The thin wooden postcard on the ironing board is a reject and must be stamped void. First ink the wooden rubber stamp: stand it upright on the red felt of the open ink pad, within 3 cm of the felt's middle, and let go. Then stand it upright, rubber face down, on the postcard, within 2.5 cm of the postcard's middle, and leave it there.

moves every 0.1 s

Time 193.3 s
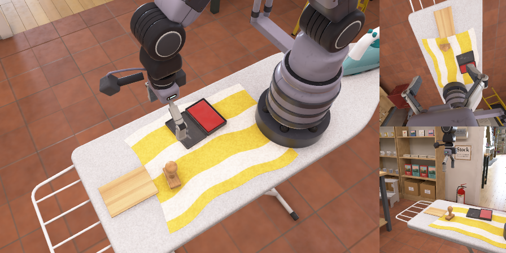C555 R490622339501600500448500586092

R500500500500500500477
R500506501
R499515502500500499500
R498529503500500498500
R498541504499500497500
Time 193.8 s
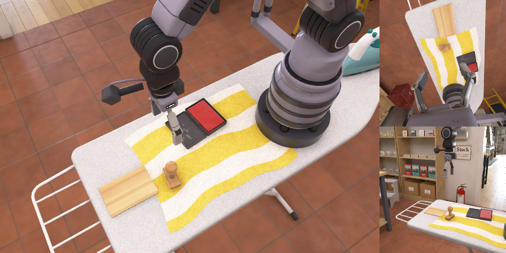C555 R489631340503600500448502586069

R498550505499500496500
R498555505499500496500
R498555504499500497500
R498553504499500497500
R499544503499500497500
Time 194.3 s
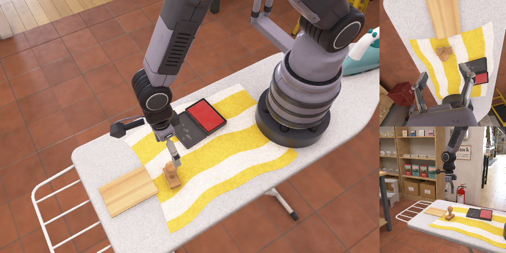C555 R488659342509600498449506586069

R499533501500500497500
R499521500500500498500
R500512500
hold
R500501500
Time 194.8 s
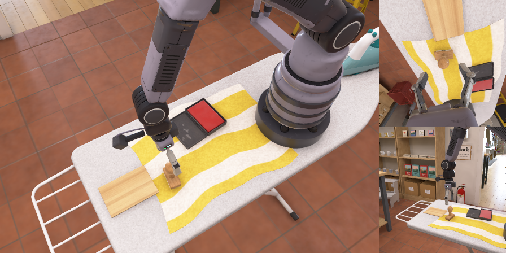C555 R488667342512599498449508586069

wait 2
R500501500
R500507500
R501515499
R502523499
R502528499
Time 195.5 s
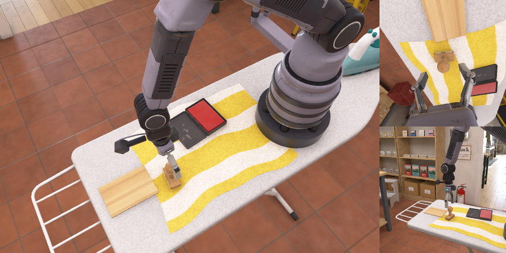C555 R489673342512599498449508586069

R501525499
R501517499
R501510500
R501505500
R500502500
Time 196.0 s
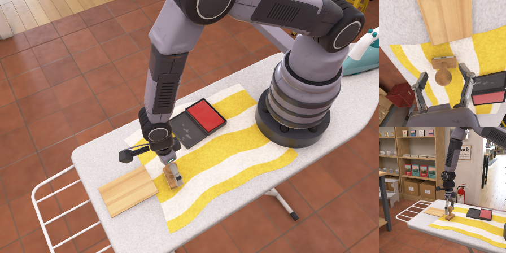C555 R489681342512599498449508586069

hold
hold
hold
R500500500500500499460
R500500500500500499460
R500500500500500500460
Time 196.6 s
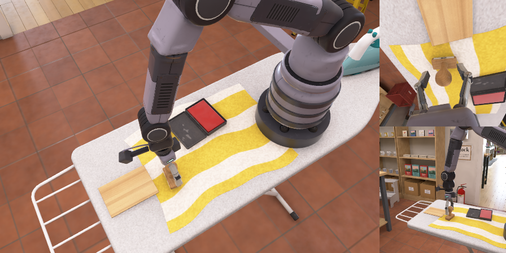C555 R489681342512599498449508586058

R501500500500500500460
R501500500500500500460
R500500500500500500460
R500500500500500500464
hold
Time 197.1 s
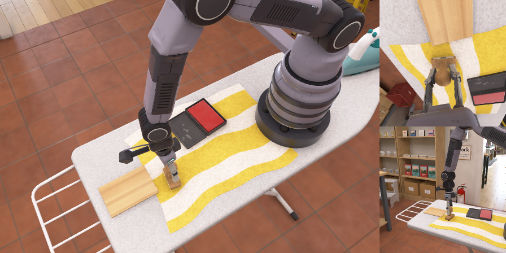C555 R489681342512599498449508586029

hold
hold
R500495501500499500500
R501488503
R505481511500497500500
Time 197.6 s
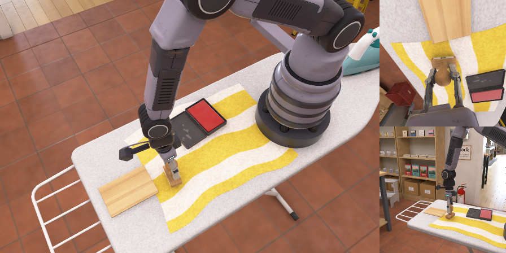C555 R490678343512599498448508585029

R511475522500496500500
R517475534500495500500
R521481541500494500500
R523488544500494500500
R524493546500495500500
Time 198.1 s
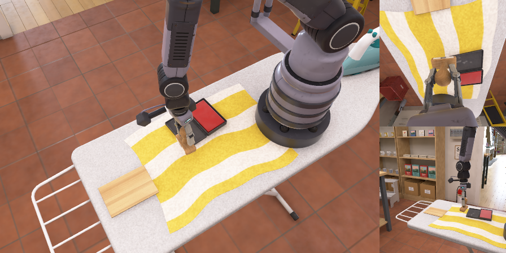C555 R499668363512599499440508579029

R524497547500495500500
R524501547500494500500
R521503539501495500500
R514504525501497500500
R509505515500498500500
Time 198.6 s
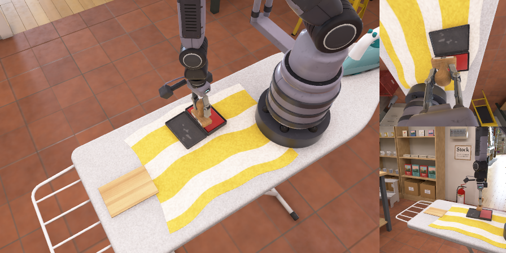C555 R509669382512599500434508574029

R507505511500498500500
R506505512
R506505512501498500500
R506505512
R506508511500498500500
